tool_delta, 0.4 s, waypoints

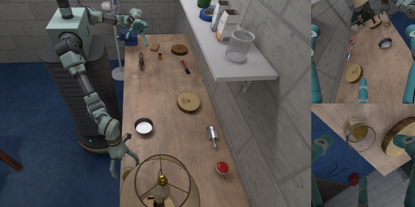R -127 874 342, 22 91 -36, 48 -42 -77, 109, tips 0 -63 146, 54 31 147, -54 31 147. L -82 610 1084, 17 14 -98, -98 3 -17, 142, tips 0 82 147, 71 -41 147, -71 -41 147. Camera 1005, 2 76 65, 100 -3 0

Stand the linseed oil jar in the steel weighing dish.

R501500508509501498501t500500500i500500500m500500500 L500500500500500500500
